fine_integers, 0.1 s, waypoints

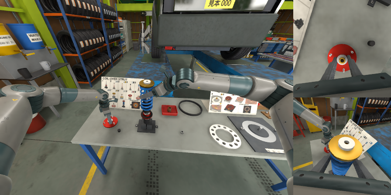R 651 3 321, 46 64 -61, 81 -59 0, 80. L 693 306 23, -1 0 -100, -90 -44 1, 41. Base. Head 0 36. Camera 146 1 662, 81 0 -59, 0 -100 0
65077,346,32114,-22370,-11404,-10937,8048,69289,30638,2267,26610,-16637,-65,4083,0,0,0,4,6266

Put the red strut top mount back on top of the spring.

65088,356,31143,-22391,-11454,-10957,6718,69252,30639,2348,26626,-16648,-27,2764,17,36,0,-42,6271
